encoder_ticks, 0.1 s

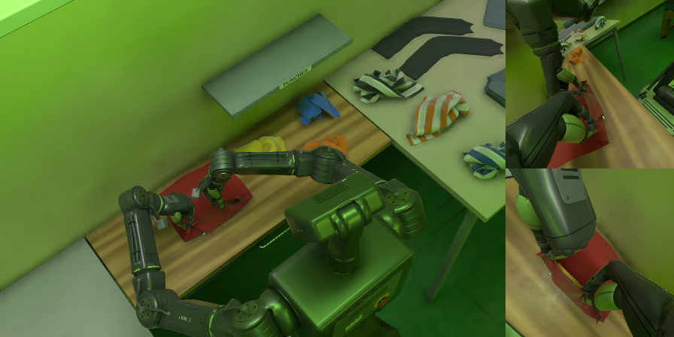R joints 61 8 -63 80 45 -94 47, 503 16 871, -36 -7 -93, 91 19 -36, 0, tips 16 40 125, 25 49 125, 8 49 126, -10 43 56, -22 42 51. L joints 53 26 -41 71 85 -94 -56, 501 131 879, -18 -1 -98, 1 100 -1, 0, tips 15 -40 125, 16 -53 126, 6 -45 63, -10 -43 56, -22 -42 51. Torso joints 416. Base. Camera -325 439 2433, 46 -31 -83, -62 -79 -5
2744,2141,1332,2958,2560,981,2583,0,16,40,125,25,49,125,8,49,126,-10,43,56,-22,42,51,2653,2341,1586,2859,3020,983,1415,0,15,-40,125,16,-53,126,6,-45,63,-10,-43,56,-22,-42,51,416,0,0,2048

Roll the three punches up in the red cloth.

2752,2124,1337,2909,2572,982,2569,0,17,65,115,20,38,121,4,37,119,-10,43,56,-21,42,51,2669,2323,1580,2806,3018,977,1393,0,19,-75,107,24,-18,107,7,-44,63,-10,-43,56,-21,-41,51,416,0,0,2048
